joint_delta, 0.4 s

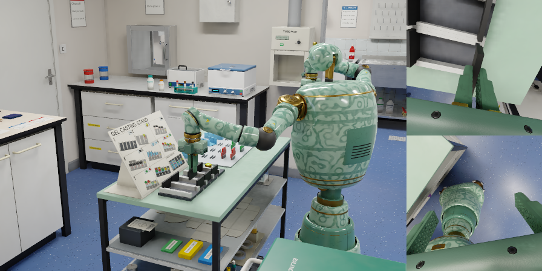R joints 119 51 -89 115 -113 124 -156, 408 -216 237, 0 0 -100, 0 -100 0, 110. L joints 117 130 -86 82 126 -137 -54, 53 731 118, 1 -1 -100, -82 -58 0, 7. Torso joints 328. Base. Camera -1421 1541 741, 83 -48 -28, -50 -86 0

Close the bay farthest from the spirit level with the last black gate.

R500499500500500500500500 L581515445481412528445493 B500500500
